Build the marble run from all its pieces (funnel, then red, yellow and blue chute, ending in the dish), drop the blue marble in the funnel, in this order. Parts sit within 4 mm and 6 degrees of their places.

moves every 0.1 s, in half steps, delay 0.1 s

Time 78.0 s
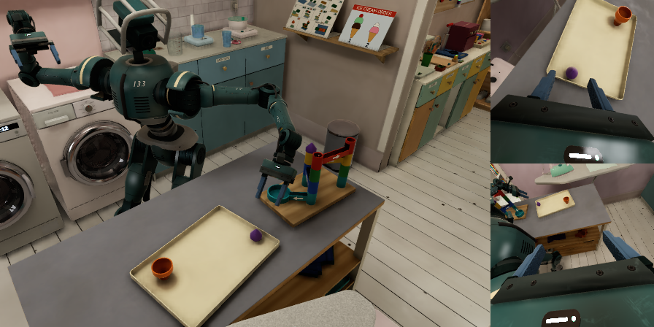C535 R323610550551556434423495437110e270643616 L520693460465571439414501550062e528646567

L480528480496498501500
L490514490
hold
hold
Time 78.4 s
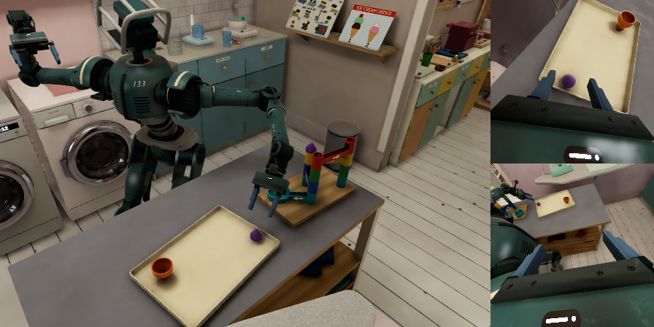C535 R323610550551556434423495437110e270643616 L516698456465569436413501549062e528647565

hold
hold
L497522494
L494544489
L492564483e500522475
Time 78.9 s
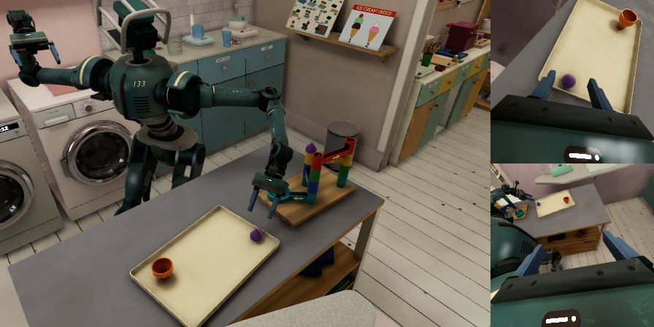C535 R323610550551556434423495437110e270643616 L516703455465569436413501549062e528647563

L492570480e500526466
L490566482e500520466
L490556484e499518470
L493542487
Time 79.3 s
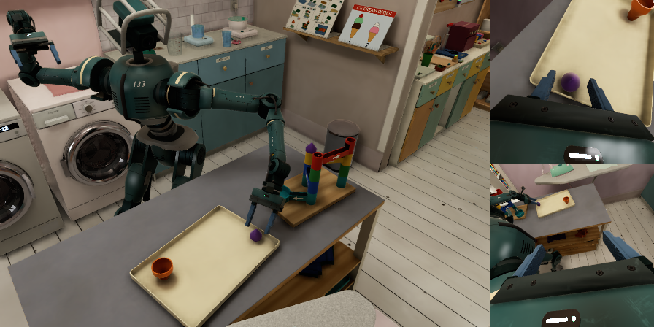C535 R323610550551556434423495437110e270643616 L514716451465569436413501549062e528652557

L494530492500500500460
L499518496500500500460
L499508499500500500460
L500502500501500501460
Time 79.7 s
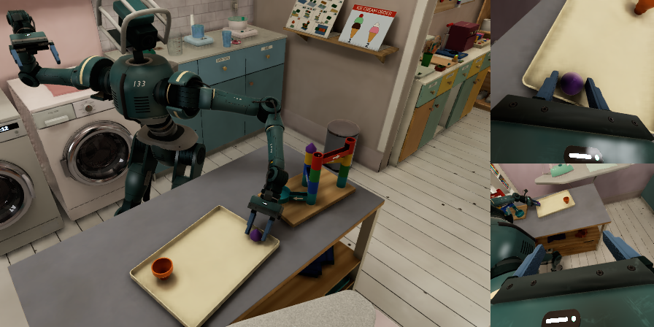C535 R323610550551556434423495437110e270643616 L513721450465569436413501549043e528654554

L500500500501500501460
L500500500500500500490
L500500500500500500490
L500500500501500499490
hold
